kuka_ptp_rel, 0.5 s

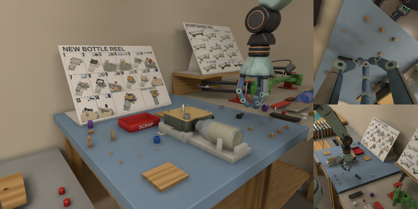R joints 3 4 139 0 29 -97, 291 -17 74, 0 -1 -100, -7 100 -1, 13, tips 0 -15 146, 14 8 146, -12 7 146. Torso joints 283. Base. Camera -22 610 243, 77 -58 -26, -60 -80 -1

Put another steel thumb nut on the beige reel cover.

PTP_REL {A1 -13.51, A2 0.67, A3 -6.51, A4 -2.55, A5 5.79, A6 -32.60}
GRIP(0.0)
